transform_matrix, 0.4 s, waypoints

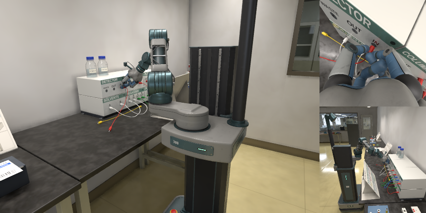R -205 -620 988, 18 -66 -73, -96 3 -26, 0, tips 0 -26 160, 4 0 152, 0 -13 138, 23 0 98. Base. Camera 811 331 1250, -80 -53 -29, -55 84 -2
matrix: -0.196 -0.965 0.176 -0.205 -0.750 0.032 -0.660 -0.620 0.632 -0.261 -0.730 0.988; gripper: 0.000; thumb: 0.000 -0.026 0.160; index: 0.004 0.000 0.152; middle: 0.000 -0.013 0.138; ring: 0.023 0.000 0.098
base: 0.000 0.000 0.000

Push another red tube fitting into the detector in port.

matrix: -0.221 -0.963 0.154 -0.206 -0.738 0.062 -0.672 -0.630 0.638 -0.262 -0.724 0.989; thumb: 0.000 0.003 0.145; index: -0.011 0.000 0.141; middle: 0.000 -0.006 0.144
base: 0.000 0.000 -0.001
